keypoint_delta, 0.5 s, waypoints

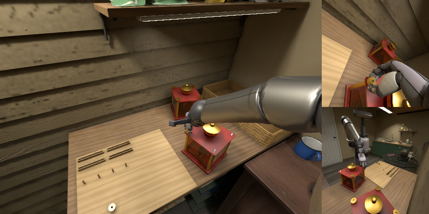R 112 438 413, 0 100 0, 7 0 100, 14, tips 8 25 104, 21 50 104, 4 53 105, -9 36 47. Base. Camera 593, 0 61 79, 100 0 0

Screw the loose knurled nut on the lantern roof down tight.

R501500500499501514499501486t512523491i498493498m500490496r500500500 B500500500
